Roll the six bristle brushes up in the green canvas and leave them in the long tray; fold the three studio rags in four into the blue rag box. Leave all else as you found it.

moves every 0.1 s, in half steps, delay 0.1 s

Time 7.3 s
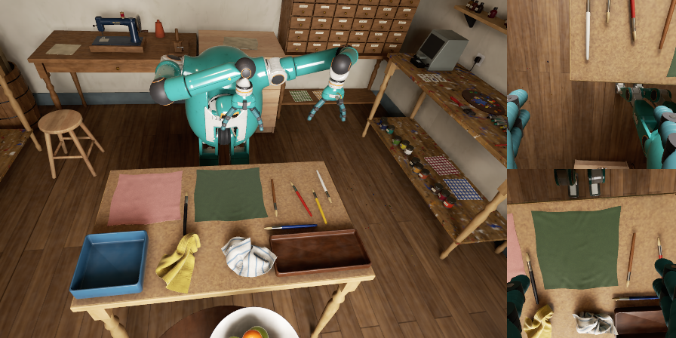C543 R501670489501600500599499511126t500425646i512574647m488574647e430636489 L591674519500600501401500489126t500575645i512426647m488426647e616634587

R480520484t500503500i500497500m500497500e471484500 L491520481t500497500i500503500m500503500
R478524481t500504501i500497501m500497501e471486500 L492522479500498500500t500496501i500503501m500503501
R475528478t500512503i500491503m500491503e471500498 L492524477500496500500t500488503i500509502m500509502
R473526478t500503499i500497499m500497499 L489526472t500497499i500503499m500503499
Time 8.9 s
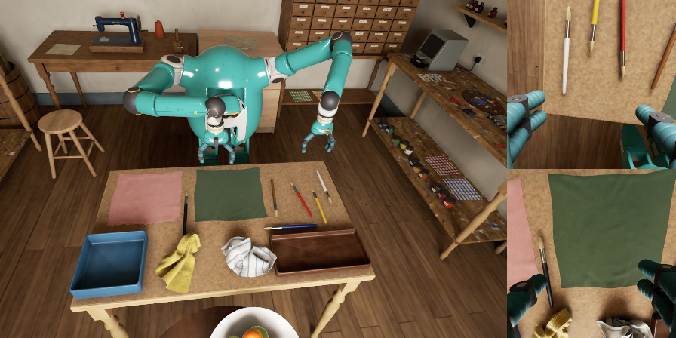C543 R475698467500600500599500511093t500446646i512555647m488555647e403648489 L581700494500600501402500478091t500553646i512446647m488446647e597611558

R463540469t500506500i500495500m500495500e476514505 L483538464499496502500t500496500i500505500m500505500e486516454
R463540469t500507500i500495500m500495500e478512504 L483536464499496502500i500505500m500505500e492526456
R466538467500500500500i500495500m500495500 L487536465500494500500t500498500i500505500m500505500e487520459
R465540469t500503500i500495500m500495500 L487536465t500495500i500505500m500505500e481518457
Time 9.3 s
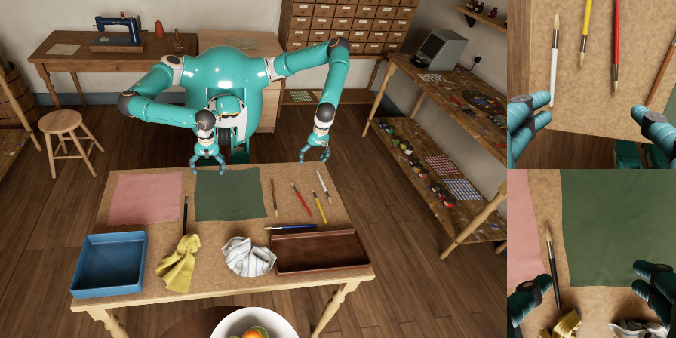C543 R467707460500600500599500511080t500452646i512550647m488550647e397652490 L578709486500600501403500475081t500549646i512451647m488451647e594615548

R467536470t500504500i500495500m500495500 L487534465498496501500t500498500i500505500m500505500e486522463
R467534472i500495500m500495500 L487534467498496501500t500494500i500505500m500505500e498534470
R470536473t500506500i500495500m500495500 L489534472500496500500t500493500i500505500m500505500e510550474
R470534473t500504500i500495500m500495500 L491530474500496500500t500494500i500505500m500505500e514554481
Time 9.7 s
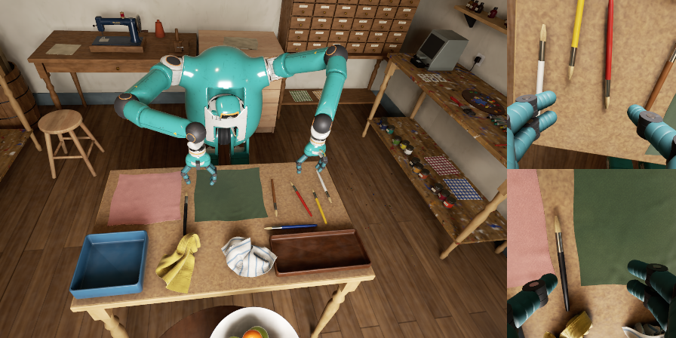C543 R460714454500600500599500511072t500456646i512545647m488545647e395654491 L575715480500600500404500472073t500546646i512456647m488456647e592619542

R472530473t500504500i500495500m500495500 L494516484t500496500i500505500m500505500e510534493
R475526478t500504500i500495500m500495500 L497506495t500496500i500505500m500505500
R484518489i500498500m500498500 Lt500494500i500505500m500505500
Rt500509498i500493499m500493499 Lt500497500i500502500m500502500
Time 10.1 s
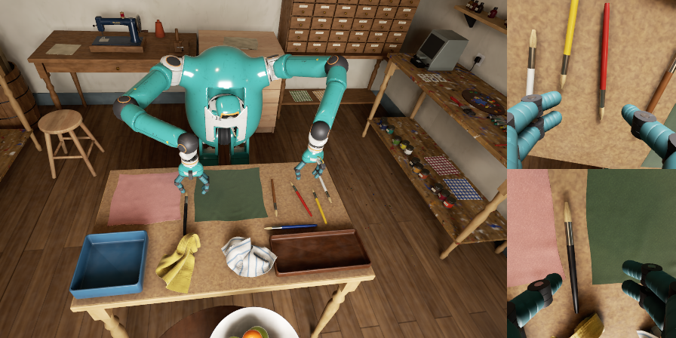C543 R454721449500600500599500511062t500461646i512539647m488539647e392658492 L574719476500600500404500470062t500540646i512461647m488461647e594627539

Rt500501500i500498500m500498500 Lt500493499i500506499m500506499
Rt500505500i500496500m500496500 Lt500501500i500501500m500501500
Rt500497500i500501500m500501500 Li500499500m500499500
R500500500t500497500 L500498500
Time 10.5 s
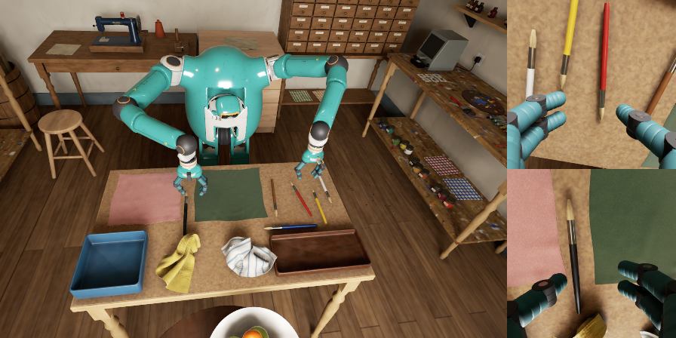C543 R453722449500600500599500511052t500466645i512535646m488535646e392658492 L574719476500600500404500470052t500535645i512466646m488466646e594627539

Ri500501500m500501500 L504494499498498499500
L511490499
L515486500496498499500
L519482499494496498500e504484514
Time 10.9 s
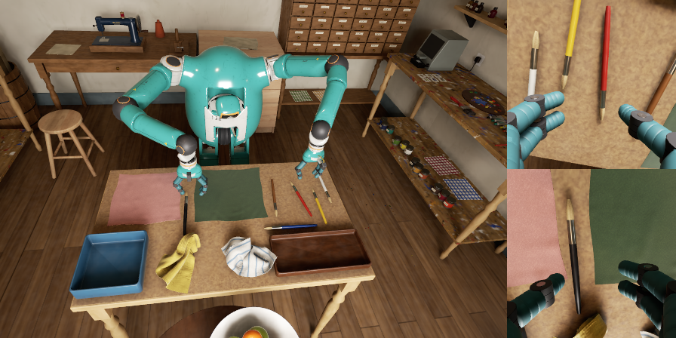C543 R453722449500600500599500511056t500463645i512536646m488536646e392658492 L575718476500600499405500470057t500537646i512464646m488464646e594626540

L523476500495494496500e502478515
L527472501495494496500e505480520
L531466501492494498500e507480525
L535464502492492500500e508476529
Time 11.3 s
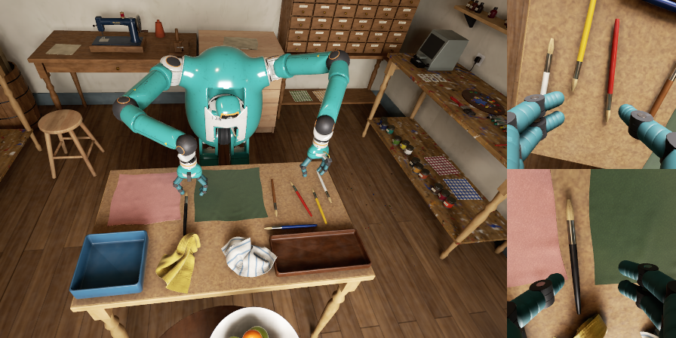C543 R453722449500600500599500511056t500463645i512536646m488536646e392658492 L580713476502600495406500466057t500537646i512464646m488464646e596623544

L536464504490490499500e510476532
L538462507490490499500e514480537
L537456509488490499500e515482542
L538458511489490501500e515484544
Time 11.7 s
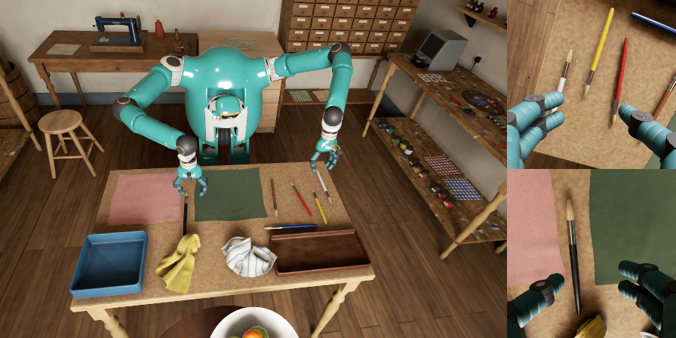C543 R453722449500600500599500511056t500463645i512536646m488536646e392658491 L587705476503599488408498460057t500537646i512464646m488464646e598618551

L538460513487488502500e514484546
L537464515486488504500e516488546
L532466518488488507500e519494551
L529468517487488509500e523500550
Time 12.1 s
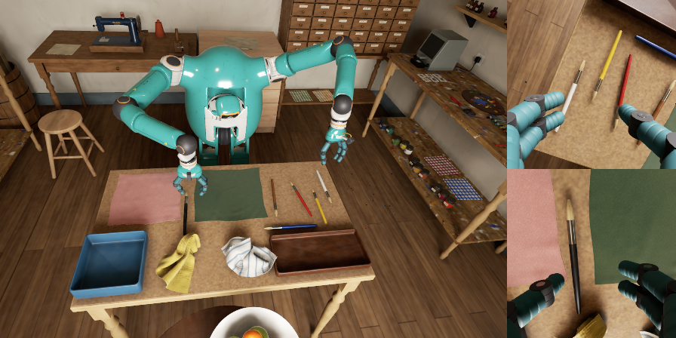C543 R453722449500600500599500511056t500463645i512536646m488536646e392658492 L595697479502598478412492453057t500537646i512464646m488464646e602614561

L524472517485488510500e520504554
L522482519486488513500e519514549
L518484518488488513500e521520550
L514494517490490514500e521528542
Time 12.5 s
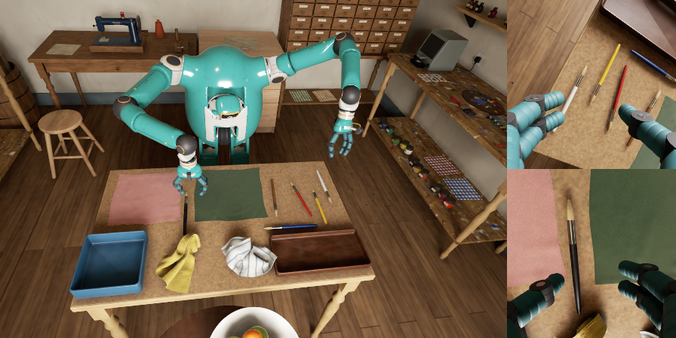C543 R454721449500600500599500511056t500463645i512536646m488536646e392657492 L601690482497595468418479447057t500537646i512464646m488464646e606616573

L513496512489490516500e521532542
L515504513491490516500e523538536
L515516513496492513500e523546528
L516524511499494512500e524550519
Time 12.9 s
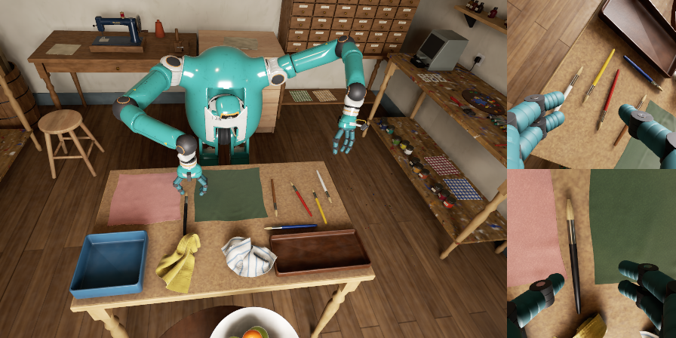C543 R453722449500600500599500511056t500463645i512536646m488536646e392658492 L603691485488591461425466443057t500537646i512464646m488464646e612623581

R500504500 L514536510503494511500e524554511
L511542505505494510500e525558501
L502544499505498510500e519558491
L493548494508502509500e518558480
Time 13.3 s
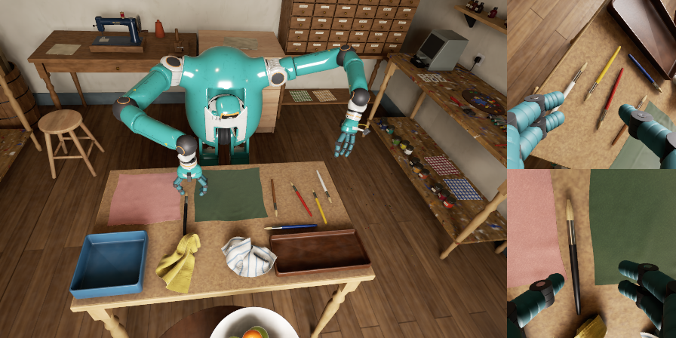C543 R454722449500600500599500511056t500463645i512536646m488536646e392658491 L606698487482590462432460439057t500537646i512464646m488464646e617637583

L484556491512504508500e515558469
L473550486511506505500e506552464
L466550482512508503500e504548457
L460542478512510501500e500540450
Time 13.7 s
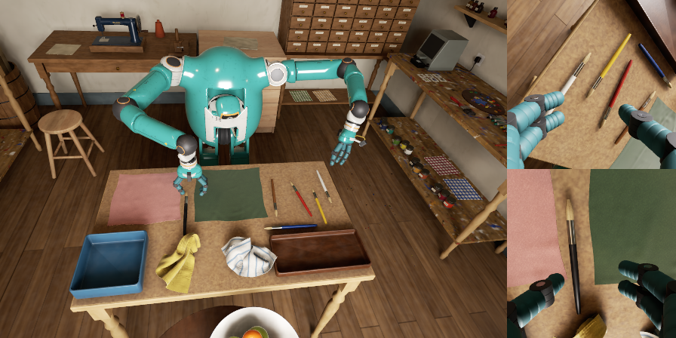C543 R454722449500600500599500511056t500463645i512536646m488536646e392659491 L602709485476592469432461438057t500537646i512464646m488464646e619647578

L455536475513512499500e496534443
L451538475513514498500e492532440
L449532473511516497500e490524441
L451522474510516495500e487514442
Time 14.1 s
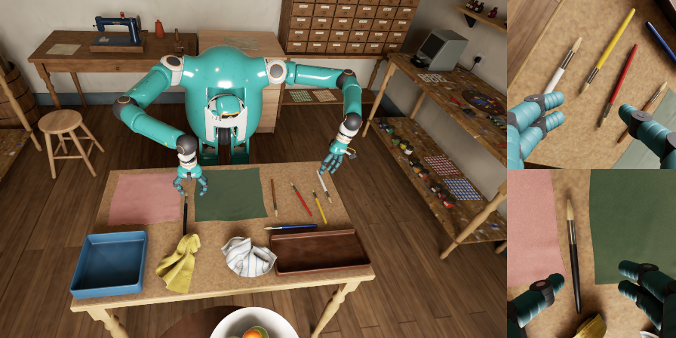C543 R453722449500600500599500511056t500463645i512536646m488536646e392658492 L592718481474595480426467441057t500537646i512464646m488464646e618655566

L453520476509516490500e484510441
L455514477509516490500e483504443
L459506478507516490500e481498444
L462508481508516488500e480498446
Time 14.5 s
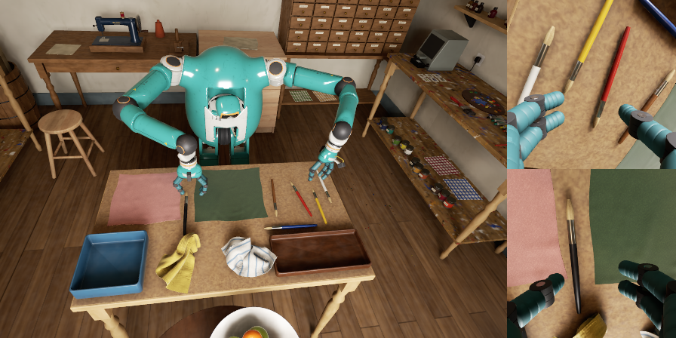C543 R454721448500600500599500511056t500463645i512536646m488536646e392658492 L582721475478597490417476449057t500537646i512464646m488464646e615657554

L466498480506514487500e478492452
L470502483506514487500e478492454
L476498483504512487500e478488460
L479498486504510487500e481488465
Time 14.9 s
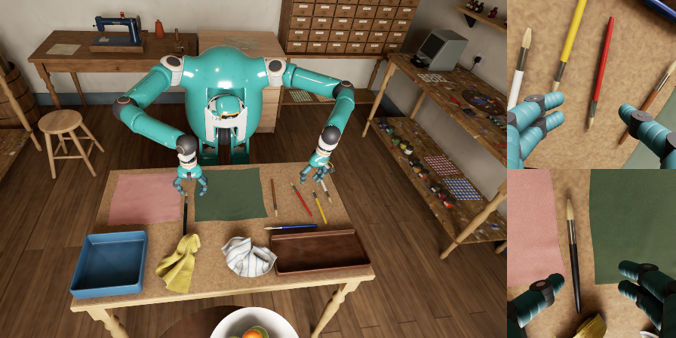C543 R453722449500600500599500511056t500463645i512536646m488536646e392658492 L575722472487599497410487458057t500537646i512464646m488464646e610656543

L481494486503508488500e482488470
L484496489503508490500e485490473
L489492488500506492500e487490480
L491496493502506492500e490494485
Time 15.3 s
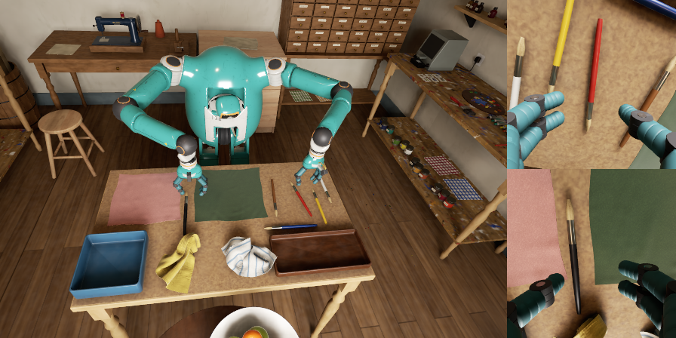C543 R453722449500600500599500511056t500463645i512536646m488536646e392658492 L571721469496600499407496464057t500537646i512464646m488464646e606653536

L495496494e493492490
L497500497501502498500
hold
hold
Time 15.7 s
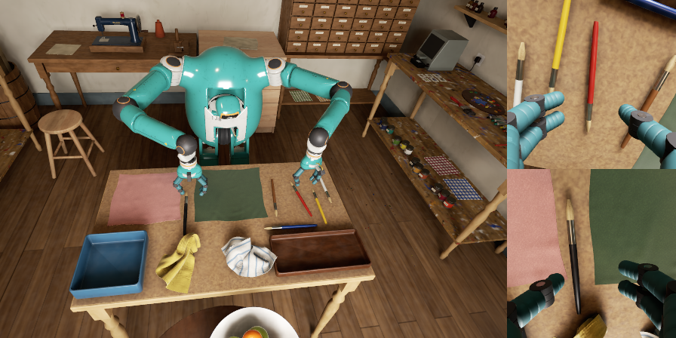C543 R453722449500600500599500511056t500463645i512536646m488536646e392658491 L570721468499600500406500467057t500537646i512464646m488464646e604652534

hold
R497508497t500502500i500498500m500498500 L500510500t500498500i500502500m500502500
R491518493t500503500 L499520502499500498500t500496500i500503500m500503500
R486526492t500512498i500491499m500491499 L499528502t500487498i500509499m500509499
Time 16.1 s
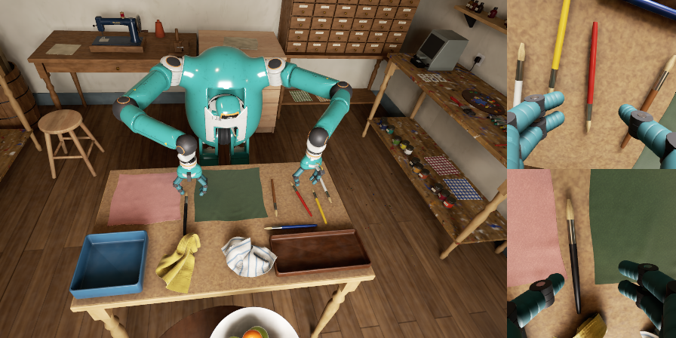C543 R453722448500600500599500511056t500463645i512536646m488536646e392658492 L570721468499600500406500467056t500537646i512464646m488464646e604652533

R484528489t500505500i500495500m500495500 L499530504t500495500i500505500m500505500
R482530489t500504500i500495500m500495500 L501532504t500497500i500502500m500502500
R484532489t500504500i500497500m500497500 L501534502t500494499i500505500m500505500
R484532489t500513497i500491498m500491498 L499536502t500499500i500503500m500503500
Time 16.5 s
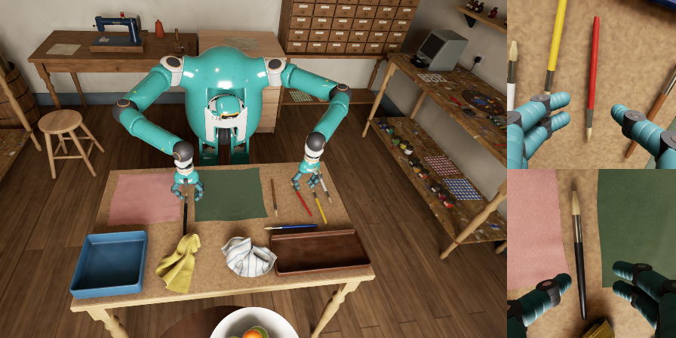C543 R450728446500600500599500511043t500470645i512530646m488530646e391661492 L569727468501600500406500467043t500530645i512470646m488470646e604655533

R486532490t500504500i500496500m500496500 L499536502t500496500i500503500m500503500
R491528493t500502501i500497501m500497501 L499530502t500489497i500509498m500509498
R495526496t500500501i500500501m500500501 L499526502t500500501i500501500m500501500
R497524497t500509498i500494499m500494499 L499524502t500496499i500504499m500504499
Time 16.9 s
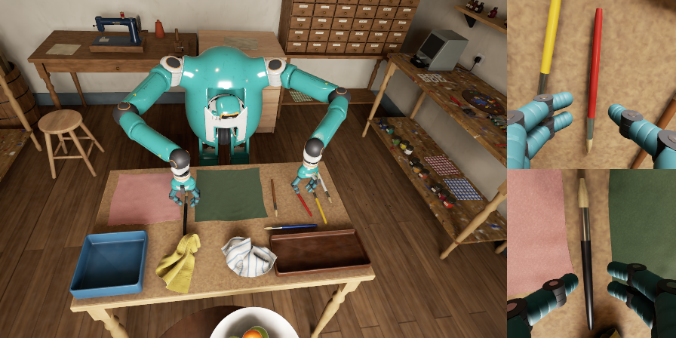C543 R447735444500600500599500511031t500477644i512525646m488525646e391665493 L569735469501600500406501467034t500524645i512474646m488474646e604658533

R498522499t500501500i500499500m500499500 L500520500t500504502i500500501m500500501
R500520500t500504499i500496499m500496499 L501518498t500499500
R500520500t500496502i500500501m500500501 L500518500t500501501i500501501m500501501
R500518500t500500501 L500518500t500497500i500501500m500501500
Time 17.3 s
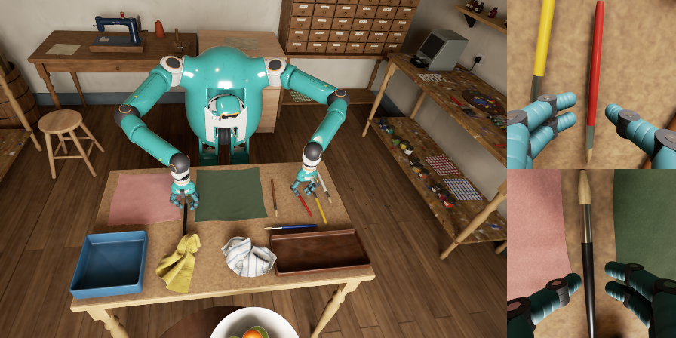C543 R447740444500600500599500512024t500481644i512522646m488522646e391668493 L569740469501600500406500467030t500523645i512476646m488476646e603661533

R500516500t500498501i500499501m500499501 L500516500t500500501i500502500m500502500
R500516500t500502500i500499500m500499500 L500514500t500497500
R500516500t500499500i500499500m500499500 L502514501t500501500
R502512501i500499500m500499500 L502510501t500497499i500501500m500501500
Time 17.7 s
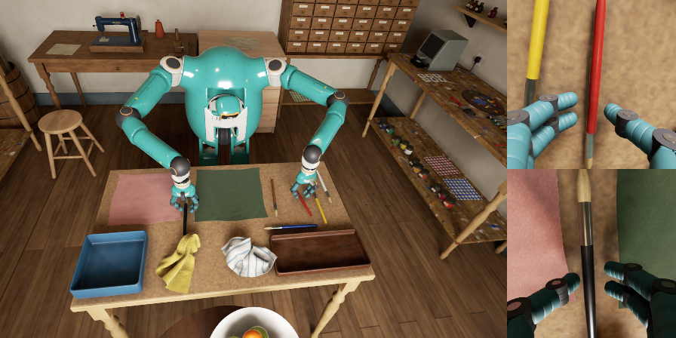C543 R447744444500600500599500511025t500479645i512521647m488521647e392669493 L569743469501600500406500467027t500522645i512478646m488478646e603662532

R502508501 L500508500t500501500
R500504500
hold
hold
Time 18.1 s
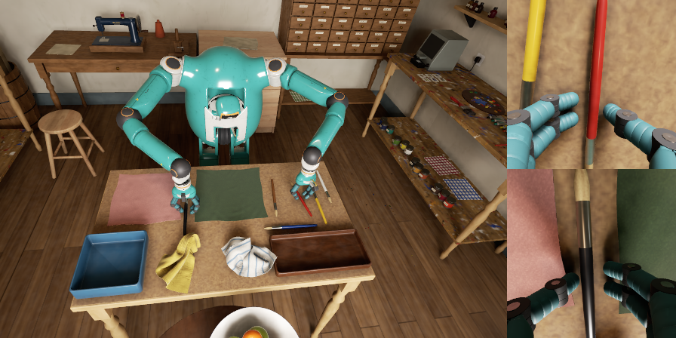C543 R447745444500600500599500512025t500479645i512520647m488520647e392670493 L569745469501600500406500467026t500521645i512479646m488479646e603663532

R498504499 L500502500
Rt500500501
R496506499 L500502500
R496508499 L498504499
Rt500500501
Lm500500501
Rt500499501
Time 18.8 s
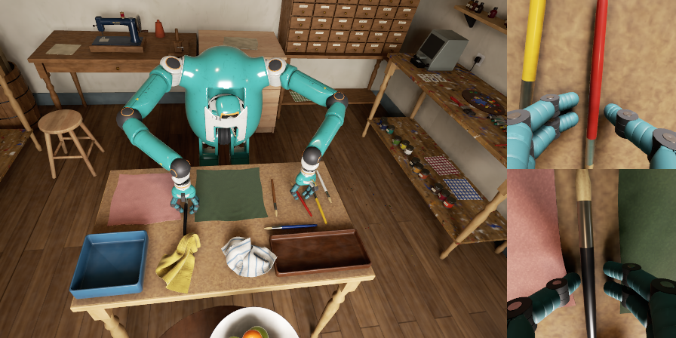C543 R446745444500600500599500511023t500480645i512520647m488520647e392671493 L569745469501600500406501467026t500522645i512479646m488479646e603664532

R500508500501500498500
Rt500498501
hold
R498506499t500497501 L498502499
R498502499t500503500i500496500m500496500 L498500499t500496501i500503501m500504501
Rt500504500i500495500m500495500 Lt500496500i500504500
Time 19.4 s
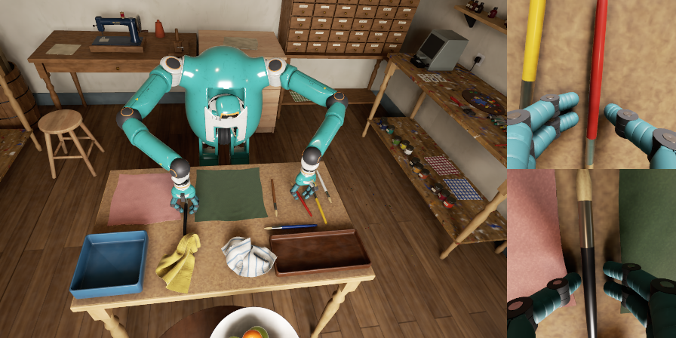C543 R446745444500600500599500511023t500481645i512520647m488520647e392671493 L569745469501600500406501467026t500522645i512479646m488479646e603664532

Rt500504500i500495500m500495500 Lt500495500i500504500m500505500
Rt500505500i500495500m500495500 Lt500494500i500505500m500506500
Rt500505500i500495500m500495500 Li500505500m500506500
Rt500499500i500495500m500495500 Lt500495500i500505500m500506500
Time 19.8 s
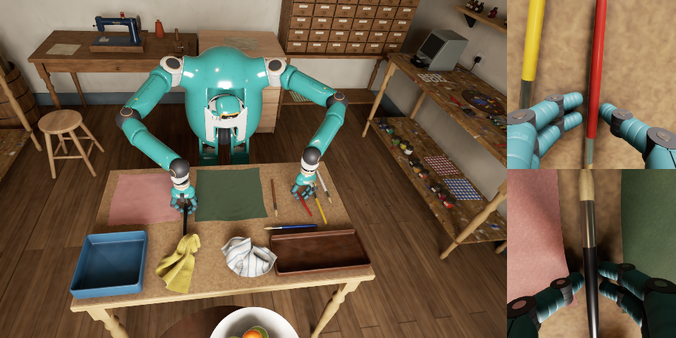C543 R446745444500600500599500511014t500484646i512515647m488515647e391671493 L569745469501600500406501467015t500516646i512484647m488483647e603663532

Rt500503499i500498499m500498499 Lt500494500i500505500m500506500
Rt500507497i500496498m500496498 Lt500499500i500505500m500503500
Rt500512495i500494497m500494497 Lt500498499i500501500m500502499
Lt500494497i500503498m500505497
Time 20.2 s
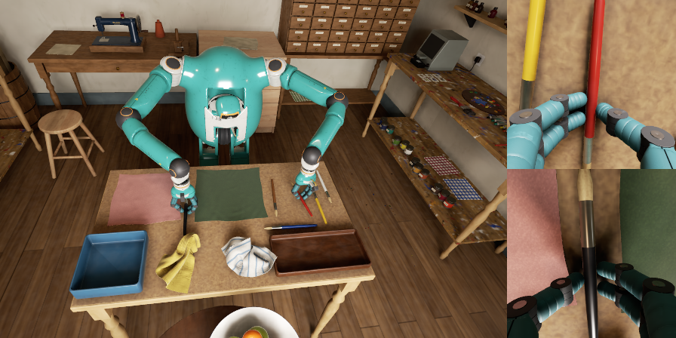C543 R446745444500600500599500511012t500485645i512513647m488513647e391671493 L569744469501600500406501467010t500514646i512487647m488486648e603663532

Rt500506498i500496499m500496499 Lt500493497i500503498m500506498
Rm500497499 Li500504498m500506498
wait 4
R500498500 L500498500
R500494500 L500496500
R500490500 L500492500
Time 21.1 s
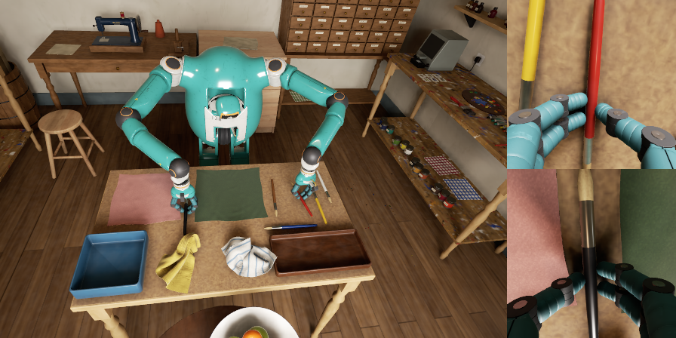C543 R446745444500600500599500511011t500485645i512513647m488513647e391670493 L569744469501600500406500467007t500511645i512488646m488488647e603663532

R500490500m500496499 L500490500
R500488500 L500490500
R502488501t500502500i500497499 L501490498
R504488501500498500500t500502499m500498499e502486499 L501488498500498500500t500498500i500502500m500502500
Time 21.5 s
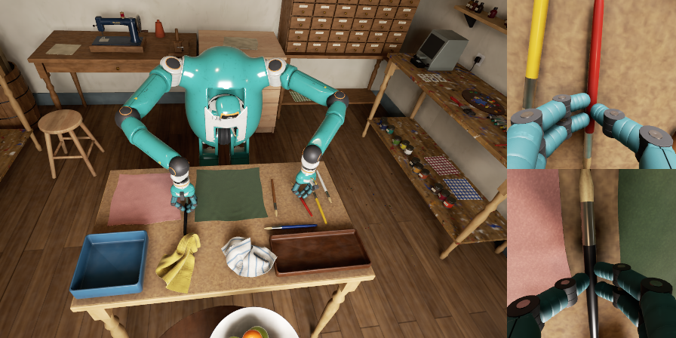C543 R446743444500600500599500511004t500490644i512510646m488510646e391669493 L569742469501600500406500467000t500507644i512491645m488491645e603662532

R506488502500494500500t500503499i500497499m500498499 L500488500500496500500t500497499m500502499
R510486503500488500500t500501502i500498501m500498501 L498488499500494500500t500499502i500502501m500502501
R515488506500482500500 L496490499502492501500
R519486507500478500500t500500502i500498501 L497486497502488501500t500500502i500502501
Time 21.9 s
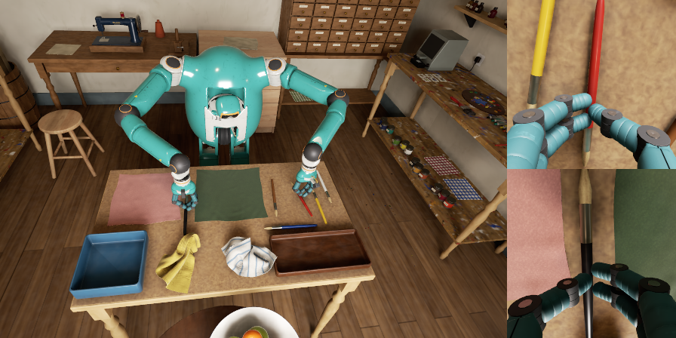C543 R447740445500600500599500516000t500492643i512508645m488508645e391667493 L569740469501600499407500464000t500505643i512492645m488493645e603661533

R523486509500474500500t500503501i500496501m500497501 L497486497500486500500i500503501m500503501
R523488509500476500500t500503499i500498499m500498499 L497490497500486500500t500497499i500501500m500502500
R513494504500486500500t500507497i500495498m500495498 L498494499t500493497i500505498m500505498
Rt500511495i500492496m500491496 Lt500489495i500507496m500508496
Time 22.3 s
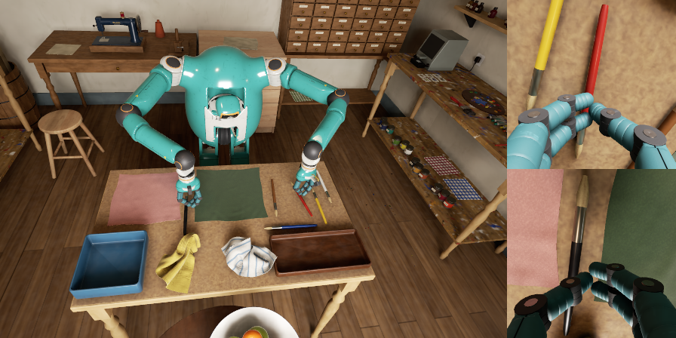C543 R452737446501600500594500534000t500494645i512505646m488506646e394666492 L568737468501600500411500455000t500505645i512494647m488495647e603660532

Rt500509496m500493497 Li500507497
R500500500t500501500i500498500m500499500 Lt500497499i500502499m500503499
Ri500499500 Lt500503502i500496502m500497502
Lt500518506i500486504m500483506
Lt500548507i500462507m500462507
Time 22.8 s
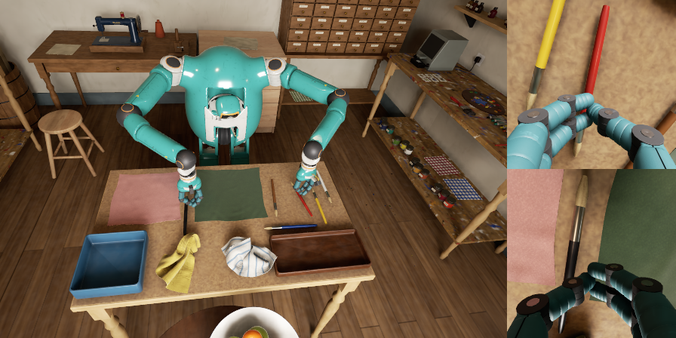C543 R453737446501600500594499535000t500495645i512504646m488504646e394666492 L568737468501600500411500455000t500504646i512493647m488494647e603660532

Lt500562501i500440501m500444501
Li500451499m500451497
Lt500530494i500469496m500468495
Lt500516495i500482495m500480494
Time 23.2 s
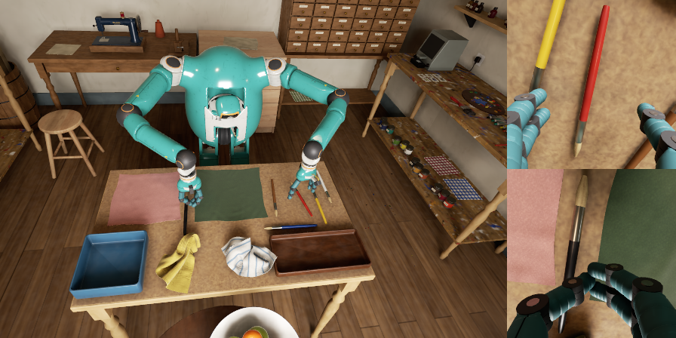C543 R453737446501600500594499535000t500495645i512504646m488504646e394666492 L568737468501600500411501455113t500566649i512436650m488437650e603660532

Lt500508497
Lt500505498
Lm500497499
Rt500494502i500506502m500506502
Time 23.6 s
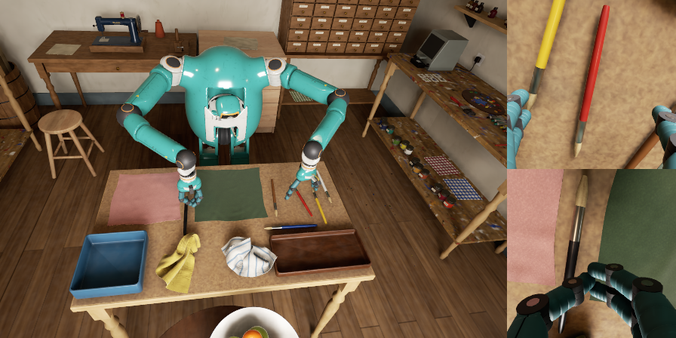C543 R453737446501600500594499535000t500495645i512504646m488504646e394666492 L568737468501600500411501455126t500574646i512427647m488427646e603660532

Rt500479507i500526507m500520506
Rt500455507i500542507m500542507
Rt500438500i500556501m500562500
Rt500453497i500543497m500550496
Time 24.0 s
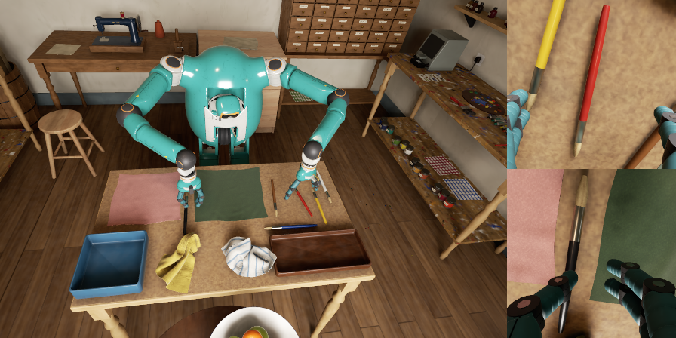C543 R452737446501600500594499535048t500467652i512533654m488531653e394666492 L568737468501600500411501455126t500576645i512426647m488426646e603660532

Rt500472494i500528495
Rt500486495i500517494m500514495
Ri500510496
Rt500499498i500504497m500501498 Lt500497500i500502499m500503500
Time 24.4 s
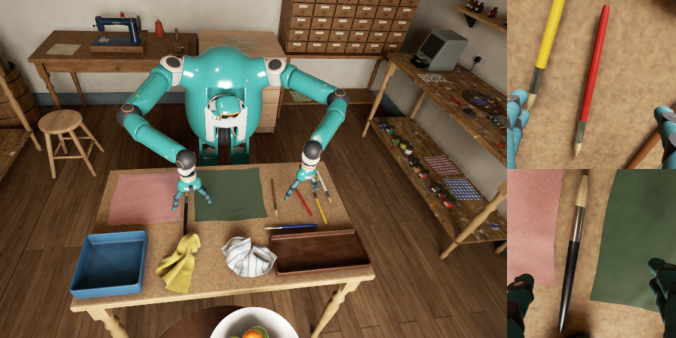C543 R452737446501600500594499535126t500427647i512570648m488572648e394666492 L568737468501600500411501455126t500576645i512426647m488426646e603660532

Rt500510499i500492499m500491499 Lt500489500i500511499m500511500
R498500499t500512500i500489500m500489500 Lt500488500i500511500m500512500
R496500499499502502500t500512500i500489500m500488500 L500500500499502502500t500489500i500511500m500512500
R496502499499504502500t500509500i500489500m500488500 Lt500492500i500512500m500511500
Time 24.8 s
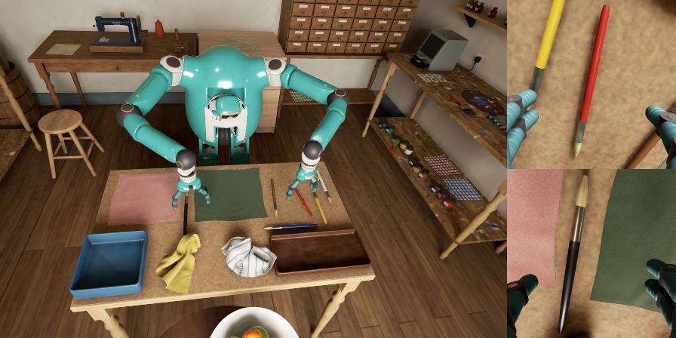C543 R452737446500600500594500534108t500437646i512562647m488562647e394666492 L568737468500600500410500456109t500564646i512437647m488438647e603660532

R498502499500504500500i500489500m500489500 L502502501t500494500i500512500m500512500
R498504499500504500500t500505500i500489500m500489500 L502502501500502500500t500494500i500511500m500512500
R496502499500504500500t500505499i500489499m500488499 L502504501t500494500i500512499m500512499
R496502499500504500500t500506499i500489496m500488495 L500504500500502500500t500493500i500512495m500512494
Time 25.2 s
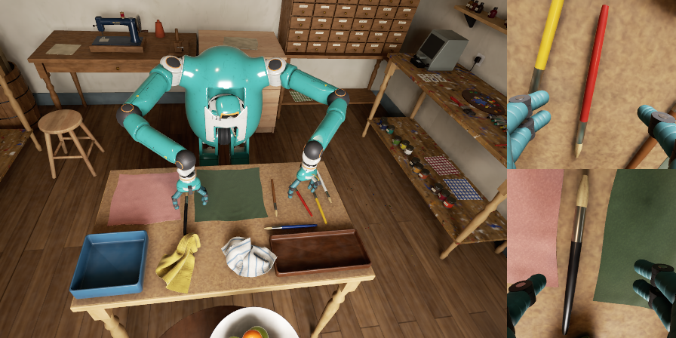C543 R452737446500600500595500532090t500444646i512551647m488551647e394666492 L569737468500600500410500457090t500557646i512449647m488450647e603660532

R497504497500504500500t500507499i500489491m500488490 L499504502500502500500t500492500i500512491m500512490
R497504497500504500500t500508500i500487485m500487485 L499502502500502500500t500491499i500513485m500513485
R496504499500506500500t500509496i500488487m500489488 L502502501500504500500t500491496i500511488m500511489
R494502498500506500500t500510493i500489492m500489493 L502504501t500491493i500510493m500510494
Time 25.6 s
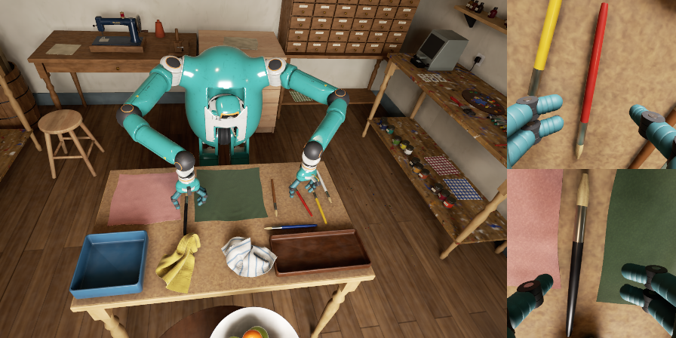C543 R451738446500600500596500528062t500454645i512533633m488532633e393666492 L569738468500600500409500459061t500546645i512468633m488469633e603660533

R494504498500504500500t500509490i500489497m500490498 L500504500500502500500t500491490i500510498m500510498
R494504498500504500500t500513487i500493499m500494499 L500504500t500487487i500506499m500506499
R494504498500506500500t500511491i500495500m500495500 L500502500500502500500t500489490i500506499m500506499
R496504499500506500500t500509494i500495500m500495500 L500502500500504500500t500491494i500505500m500504500
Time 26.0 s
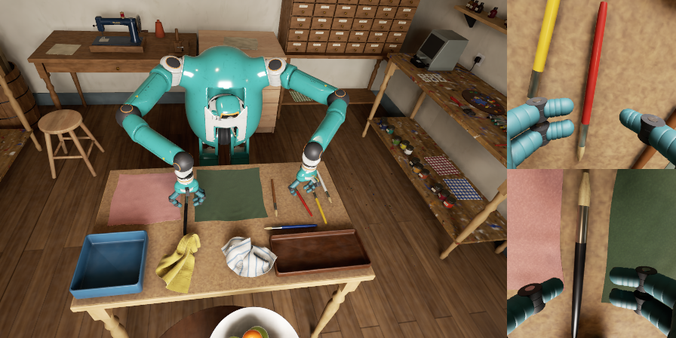C543 R450738445500600500597500525041t500466633i512524631m488524631e393667492 L569738468500600500409500459040t500533633i512476631m488477631e603661533

R496504499500506500500t500506498m500496500 L500504500t500494498i500504500
R494504498500506500500t500505500 L502504501500502500500t500495500m500502500
R494504498500504500500t500507500 L502504501500504500500t500493500
R496504499500504500500t500504499i500499499 Lt500496499i500501499m500501499
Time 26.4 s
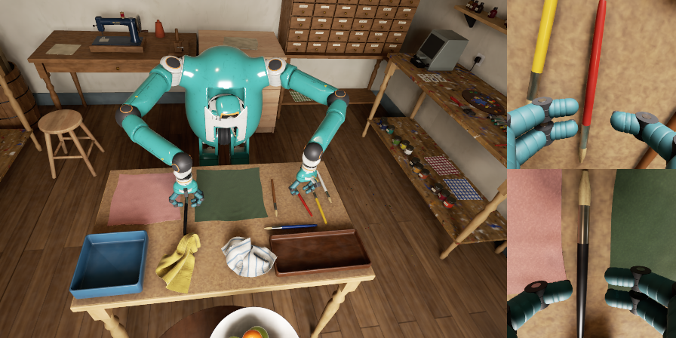C543 R449739445500600500598500521029t500474630i512520631m488520631e392667493 L569739469500600500408500462029t500526630i512480631m488480631e603661533

R496502499500506500500t500501500i500499500 L500502500500502500500t500499500i500501500m500501500
R494502498500506500500m500499500 L500502500500502500500m500501500
R494502498500504500500t500502499i500498499m500497499 L500504500t500498499i500502499m500502499
R496504499500504500500t500501500i500499500m500499500 L499504502500502500500t500499500i500501500m500501500
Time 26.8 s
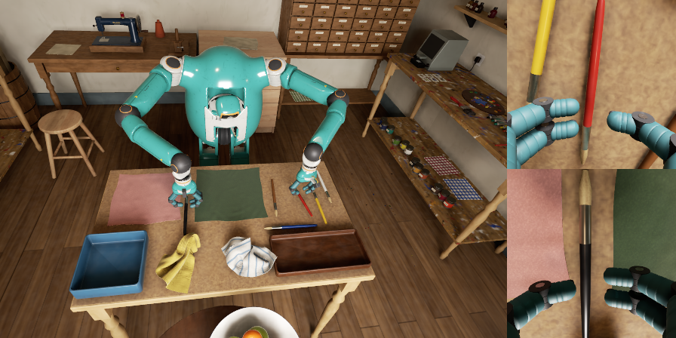C543 R447740445500600500599500517025t500477630i512519630m488519631e392667493 L569740469500600500407500463025t500523629i512481630m488481631e603661533

R497504497500504500500t500502500i500501500m500501500 L501502502500504500500t500498500i500499500m500499500
R497502497500504500500 L502502501
R498502499500504500500
R498502499500504500500 L500502500500502500500
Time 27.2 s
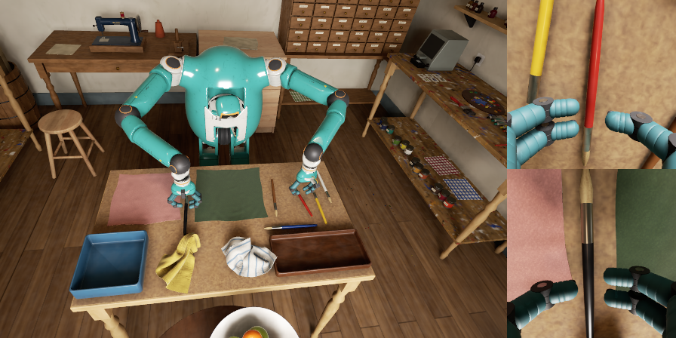C543 R447741444500600500599500514024t500479629i512519630m488519630e391668493 L569740469500600500406500465024t500521629i512481630m488481630e603661533

R496502499
R496502499500502500500 L500502500
R498502499500502500500
R498502499500502500500 L500502500500502500500
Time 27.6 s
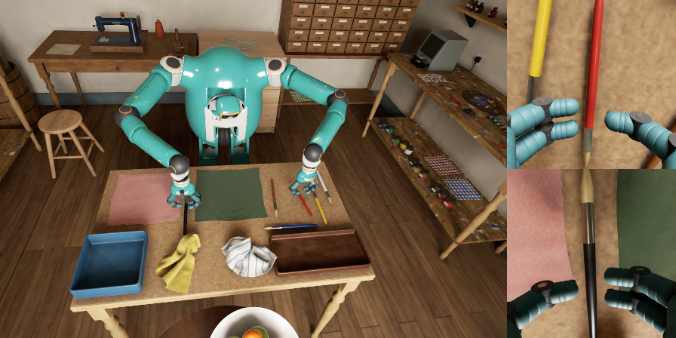C543 R446741444500600500599500512024t500479629i512520630m488520630e391668493 L569741469500600500406500466024t500521629i512480630m488480630e603662533

hold
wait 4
R502502501 L499502502
hold
hold
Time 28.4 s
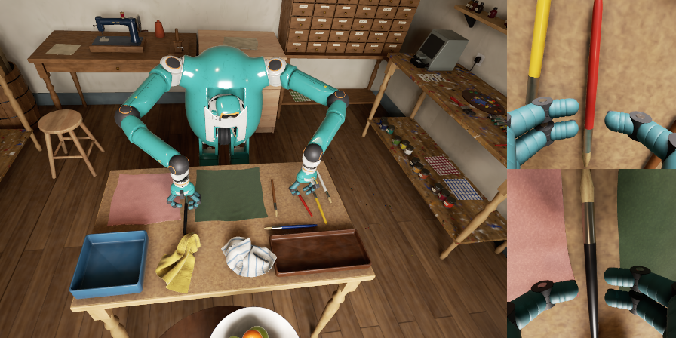C543 R446741444500600500599500511024t500479629i512520630m488520630e391668493 L569741469500600500406500467024t500521629i512480630m488480630e603662533

hold
R500504500 L500504500
R500510500 L502510501
R500516500 L502516501
R500518500 L501516498
